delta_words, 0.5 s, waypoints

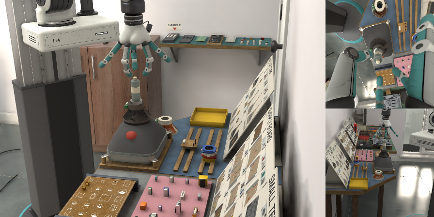R -96 403 1381, 1 100 0, 16 0 -99, 68, tips 0 -41 147, 113 -36 129, 25 34 147, -25 34 146, -111 -36 131. Base. Camera 710, -1 37 93, 100 2 0

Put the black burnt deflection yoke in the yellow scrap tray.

R left 5 down 107 away 1 tipaway 0 close 2t500500500i500500500m499499500r501499501l498499498 B500500500
